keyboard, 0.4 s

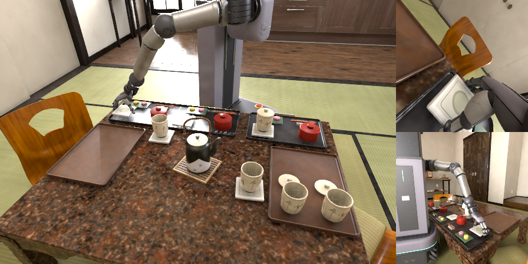R -390 639 1084, 0 100 0, -97 0 26, 81, tips 13 -11 103, 18 92 102, 4 91 105, -10 91 102. Base. Camera 996, -2 58 81, 100 3 0

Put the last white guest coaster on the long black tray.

> f10 s1 x5
